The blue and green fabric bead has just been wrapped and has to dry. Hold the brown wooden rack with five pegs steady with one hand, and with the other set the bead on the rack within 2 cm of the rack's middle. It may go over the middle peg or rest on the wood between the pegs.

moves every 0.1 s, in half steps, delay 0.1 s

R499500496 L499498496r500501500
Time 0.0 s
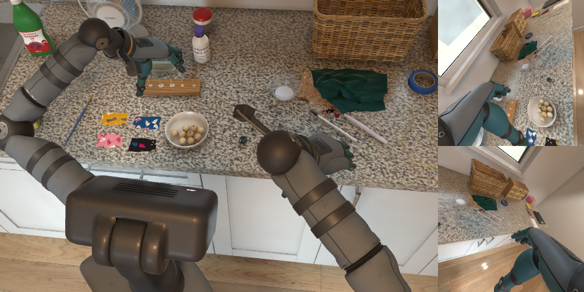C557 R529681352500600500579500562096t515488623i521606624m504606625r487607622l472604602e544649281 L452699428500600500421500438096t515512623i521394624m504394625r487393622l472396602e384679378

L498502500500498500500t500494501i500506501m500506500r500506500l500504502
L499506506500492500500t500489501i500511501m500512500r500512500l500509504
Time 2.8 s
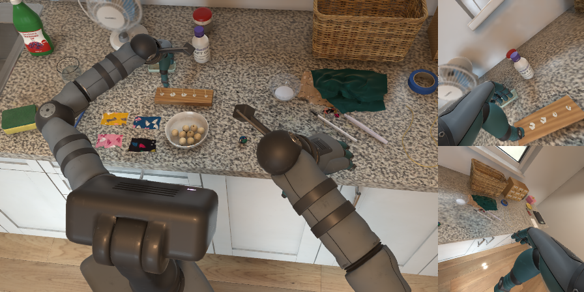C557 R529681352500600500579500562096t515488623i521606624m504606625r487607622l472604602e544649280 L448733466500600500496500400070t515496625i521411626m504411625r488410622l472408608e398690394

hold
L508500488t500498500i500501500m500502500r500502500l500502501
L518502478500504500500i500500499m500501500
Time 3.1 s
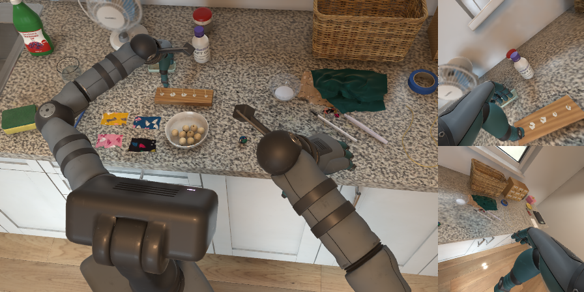C557 R529681352500600500579500562096t515488623i521606624m504606625r487607622l472604602e544649280 L448733466500600500496500400070t515496625i521411626m504411625r488410622l472408608e398690394

L531504463502506502500t500489500i500504500m500503500r500502500
L540510455502508500500t500498500i500502500m500503500r500503500l500502500
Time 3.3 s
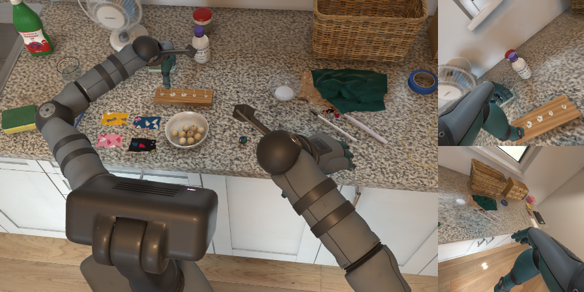C557 R529681353500600500579500562096t515488623i521606624m504606625r487607622l472604602e544649280 L451734463500600500494500400067t515494625i521411625m504412625r488411622l472410609e398690394

L532528465500506500500t500497500i500503500m500502500l500502500
L516546480t500492499i500507500m500505500
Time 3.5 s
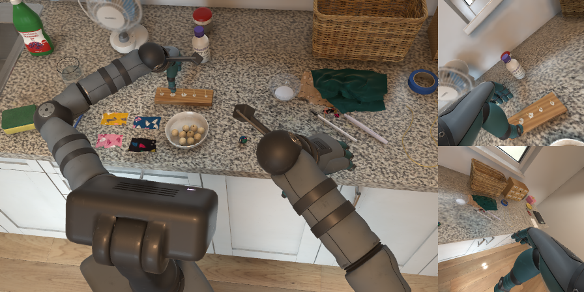C557 R529681352500600500579500562096t515488623i521606624m504606625r487607622l472604602e544649280 L456737458500600501491501400061t515490625i521414626m504414625r488413622l472412609e398690394

L506552491t500502500i500501500m500501500
L501548494500502500500t500501500i500502500m500502500r500503500l500503500
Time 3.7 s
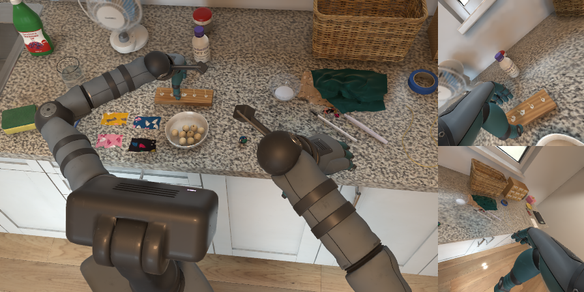C557 R529681352500600500579500562096t515488623i521606624m504606625r487607622l472604602e544649281 L457742457500600501491500400055t515486625i521417626m504416625r488414622l472412609e398691394

L499534496t500498500i500505500m500505500r500508500l500509500
L499518496t500496500i500505500m500505500r500511500l500507500
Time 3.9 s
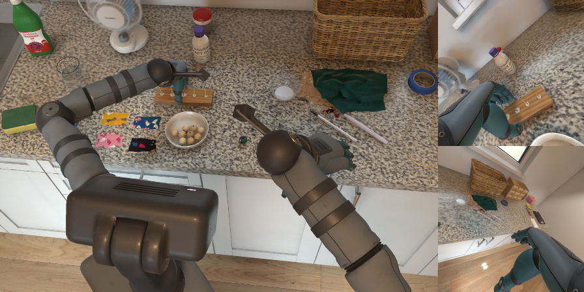C557 R529681353500600500579500562096t515488623i521606624m504606625r487607622l472604602e544649281 L457747457499600500490500401058t515489625i521417626m504416625r488415622l472414609e398691394

L499506496i500505500m500505500r500505500l500505500
Lt500496500i500505500m500505500r500504500l500503500
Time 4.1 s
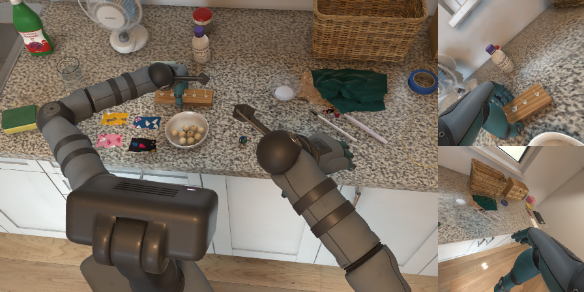C557 R529681352500600500579500562096t515488623i521606624m504606625r487607622l472604602e544649280 L457748457500600500490500401049t515485625i521421626m504421625r488422622l472420609e398691394

Lt500501500i500501500m500501500r500501500l500504500
Lt501488498i500506499m500503499r500502500
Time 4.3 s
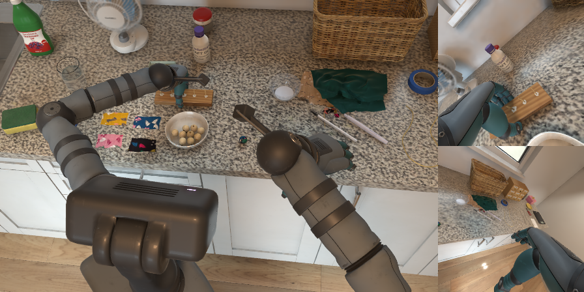C557 R529681352500600500579500562096t515488623i521606624m504606625r487607622l472604602e544649280 L457748457500600500490500401048t515486625i521423626m504422625r488423622l472423609e398691394

Lt502475495i500512498m500505499r500503499
Ri499500500m500493500r500499500 Lt502467491i500516497m500508498r500504499
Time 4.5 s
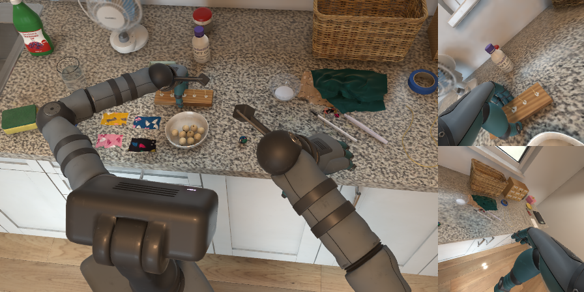C557 R529681352500600500579500562096t515488623i521606624m504606625r487607622l472604602e544649280 L457748457500600500490500401045t516483624i521423625m504423625r488423621l472424609e398691394

Ri497500500m500467494r500480501l501492504 Li499516497r500505499
Ri495500500m501444473r501448487l503463506 Lt502467491i499520496m500511498l500504500
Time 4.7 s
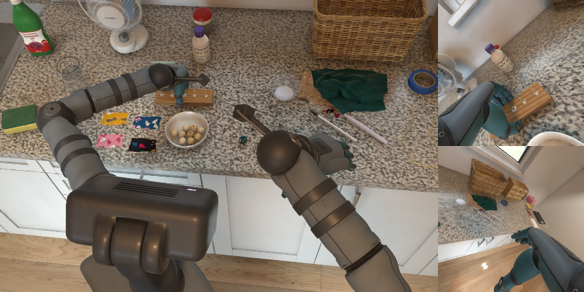C557 R529681352500600500579500562092t515488623i519606624m504585623r487595623l472600605e544649280 L457748457500600500490500401044t516482624i521423625m504423625r487423621l472424609e398691394

Ri495500500m502448456r502437457l507439486
Rm501471460r502457447l507445457
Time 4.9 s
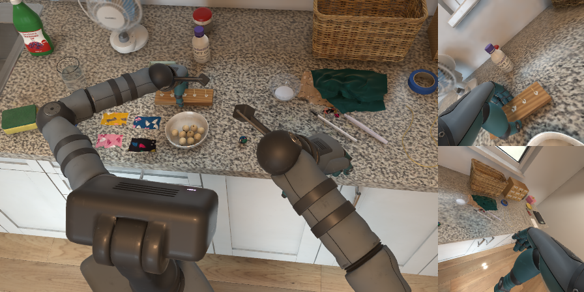C557 R529681352500600500579500562073t515488623i516605624m505547592r489546596l475553601e544649280 L457748457500600500490500401044t516483624i521423625m504424625r487424621l472427609e398691394

Rm501491478r502484459l505472452
Rm501498493r501498486l501496471
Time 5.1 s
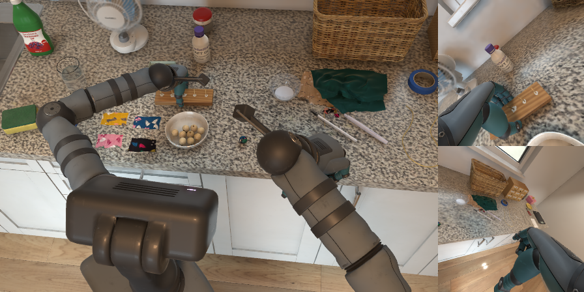C557 R529681352500600500579500562072t515488623i515605624m506544579r490540570l479538565e544649280 L457748457500600500490500401044t516483624i521424625m504424625r487424621l472428609e398691394

Rm501499494r500500498l500501493
Rm500500495r500500498l500500498
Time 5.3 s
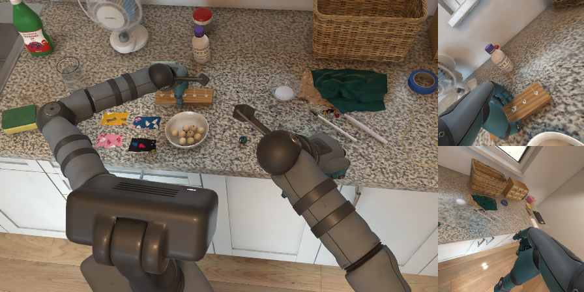C557 R529681352500600500579500562072t515488623i515605624m506543578r490540570l479539562e544649280 L457748457500600500490500401044t516483624i521424625m504424625r487424621l472428609e398691394

Rr500500498l500500498 Lt499475494i500514497m501507498r501503500
Rr500500498l500500498 L500494498t498484497i500510499m500505499r501502500
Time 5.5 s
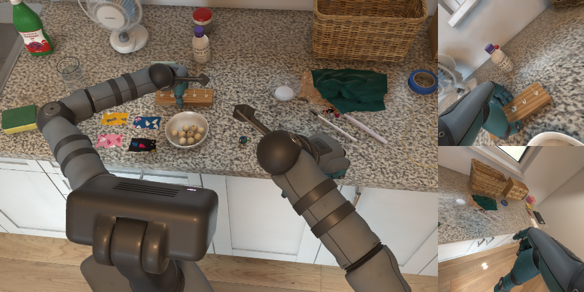C557 R529681352500600500579500562072t515488623i515605624m506544574r490540568l479539560e544649280 L457748457500600500490500401044t516483624i521423625m504423625r488424622l472428609e398691394

Rr500500498 L500480498t498489498i500507499m500504499r500501500
L499464496t498491499i500506499m500503499
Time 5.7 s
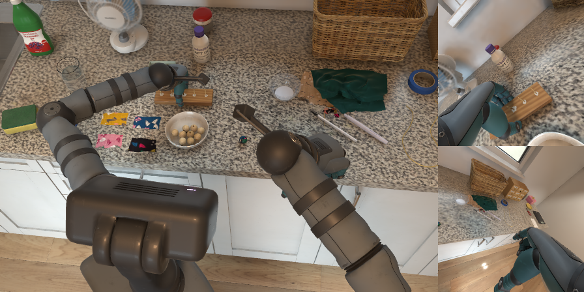C557 R529681353500600500579500562072t515488623i515605624m506544574r490540567l479539560e544649280 L457746457500600500490500401045t515484624i521423626m504423625r488423622l472428609e398691394

L499456496t499492499
L499460496t499490499
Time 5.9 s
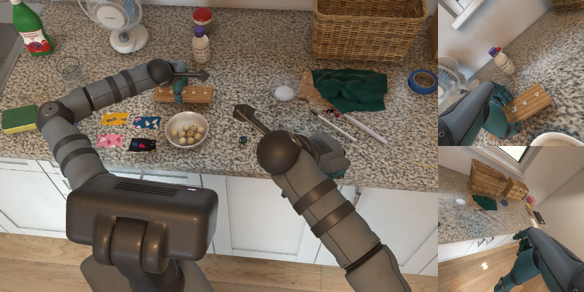C557 R529681352500600500579500562072t515488623i515605624m506544574r490540566l479539560e544649280 L457741457500600501490501401046t514485625i521424625m504424625r487423622l472428609e398690394

L499478496t500487498i500506499
Lt501484497i500507499m500504499
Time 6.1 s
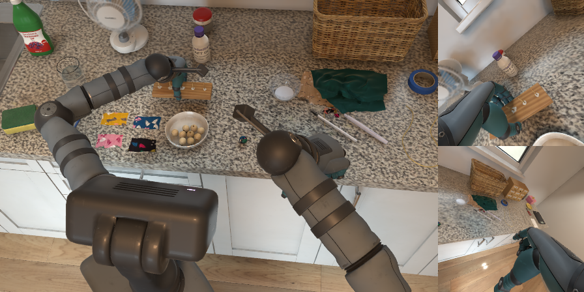C557 R529681352500600500579500562072t515488623i515605624m506544574r490540566l479539560e544649280 L457739457500600500490500401046t514485625i521424625m504424625r487423622l472428609e398690394

hold
Lt501483497i500508499m500505499r500502500
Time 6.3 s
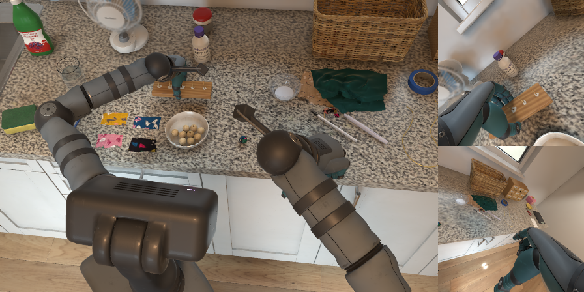C557 R529681353500600500579500562072t515488623i515605624m506544574r490540566l479539560e544649280 L457740457500600500490500401045t515484624i521424625m504423625r487423622l472428609e398690394

Li500509499
hold
Lr501503499
hold
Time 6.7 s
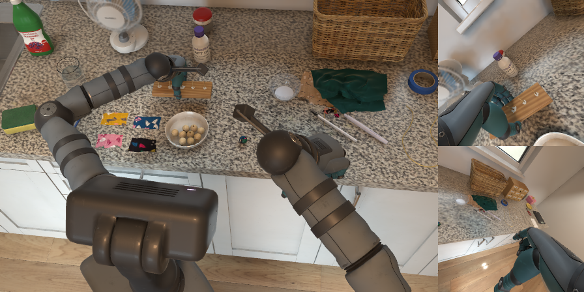C557 R529681352500600500579500562072t515488623i515605624m506544574r490540566l479539560e544649280 L457740457500600500490500401045t515484624i521424626m504423625r487423622l472428609e398690394

hold
hold
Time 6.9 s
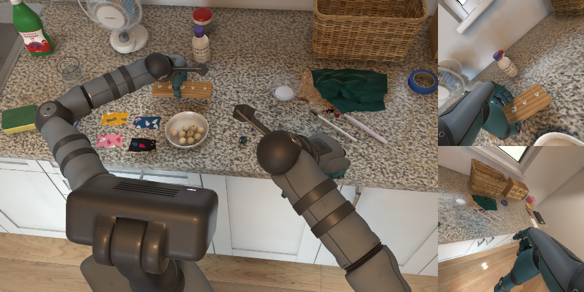C557 R529681352500600500579500562072t515488623i515605624m506544574r490540566l479539560e544649280 L457740457500600500490500401045t515484624i521424626m504423625r488424621l472428609e398690394

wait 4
Lt501484498r500502500
hold
hold
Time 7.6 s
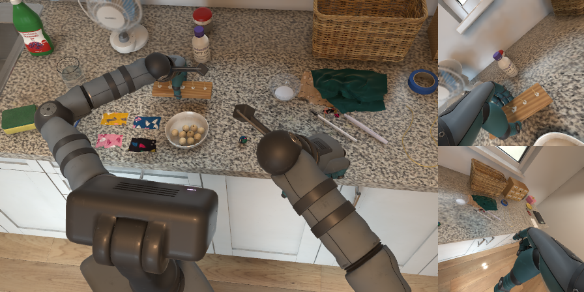C557 R529681352500600500579500562072t515488623i515605624m506544574r490540566l479539560e544649280 L457740457500600500490500401045t515484624i521424626m504423625r488423621l472428609e398690394

hold
Lt501485498i500508499
hold
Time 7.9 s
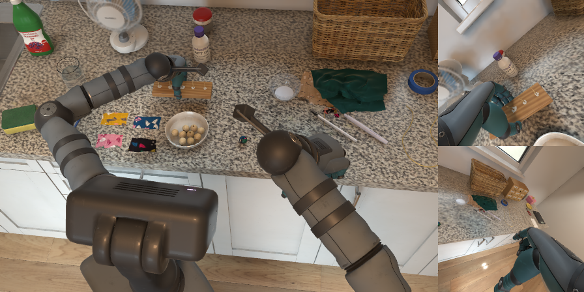C557 R529681352500600500579500562072t515488623i515605624m506544574r490540566l479539560e544649280 L457740457500600500490500401045t515484625i521424626m504423625r488423621l472428609e398690394

Lt500486498m500504499
hold
R502500498t500503501i500492502 L501498496
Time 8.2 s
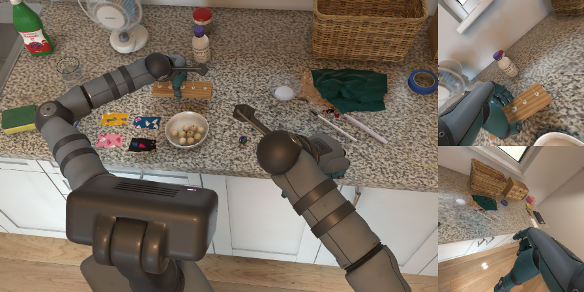C557 R529681352500600500579500562072t515488623i515605624m506544574r490540566l479539560e544649280 L457740457500600500490500401045t515484625i521424626m504423625r488424621l472428609e398690394

R505506505503498504500t500508502i500486502 L513498493500502500500
R513516514506496507500t500511501i500484501 L526498488500504500500
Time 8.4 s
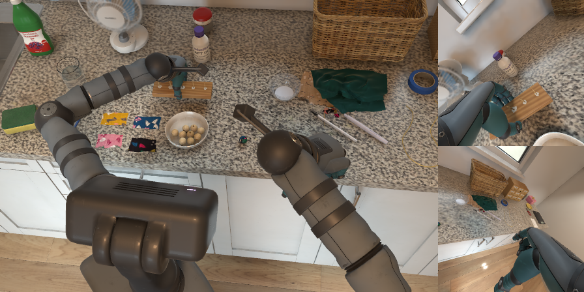C557 R530682354498600501578501562062t515493624i515595626m506544574r490540566l479539560e544650281 L459740457500600500489500401045t515484625i521424626m504423625r488424621l472428609e398691394

R524530526510494510500t500512501i500488500 L547498482500508500500
R532542538515492515500t500510500i500497500 L568498476500512500500
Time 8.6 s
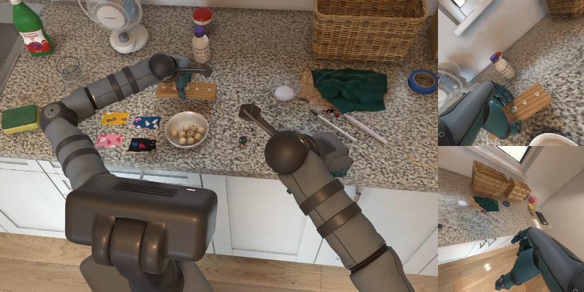C557 R532686358493600505576502565050t515500625i515588625m506544574r490540566l479539560e547653281 L465740455500600500485500401045t515484625i521424626m504423625r488424621l472428609e401695396

R541552549518490519500t500501500i500499500 L588498470500514500500
R544556554521488522500t500507501i500489500m500500499r500501499l500500499 L597498466500516500500
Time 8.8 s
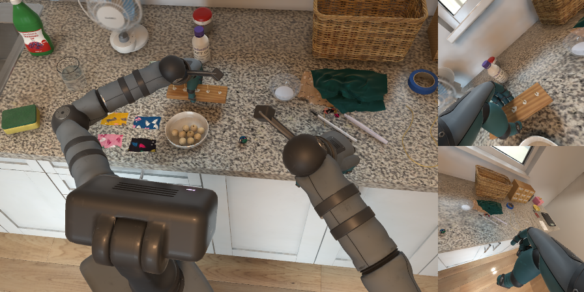C557 R537692364485598511573503568048t515502625i515588626m506544574r490540566l479539560e551659281 L475740451500600500479500402045t515484625i521424626m504423625r488424621l472428609e407702399

R544558556521488522500t500500499i500499500m501500500r500501500l500501500 L598498461500516500500
R544560556521488522500t500502500i500501500m500500501 L595500458500516500500m501504499
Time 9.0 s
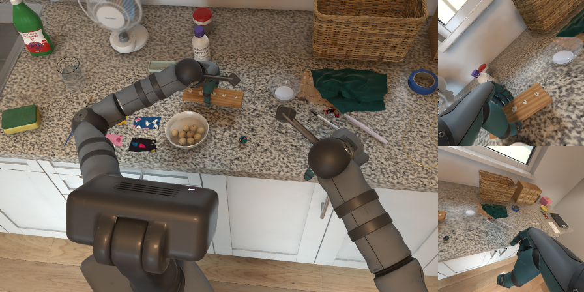C557 R541697370478596516571504571042t515505625i515581626m506544574r490540566l479539559e555667281 L484740448499600500475500403045t515484625i521424626m504423625r488424621l472428609e416708401

R544560556523488522500t500500499m500500501 L593500454500518500500
R544560556523488522500t500503500i500497500 L592498450500518498500e573520509
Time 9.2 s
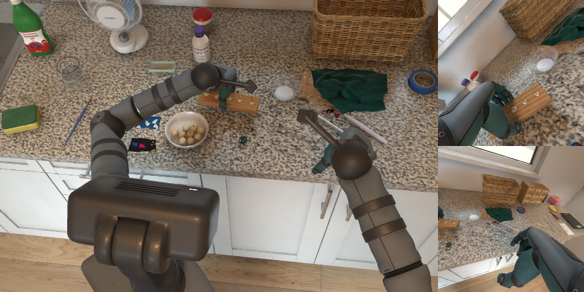C557 R545704376469592523567505574045t515504625i515586626m506544575r490541566l479540560e557675282 L494740444499600500468500405045t515484625i521424626m504423625r488424621l472428609e424712403

R544558556522488520500t500514500i501485499m500500497r500500498l500500498 L591498445500518498500
R542560557521488520500t500502500i500501500m500500499r500499500l500499500 L588498441500516500500
